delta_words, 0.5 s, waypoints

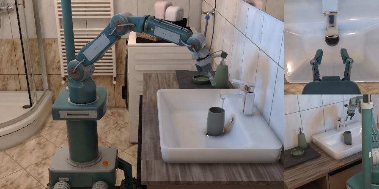R 316 555 1449, 42 91 0, 0 1 -100, 44. Base. Camera 787, 0 39 92, 100 1 0

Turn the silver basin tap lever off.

R right 68 up 34 near 1 tipright 12 close 33 B500500500
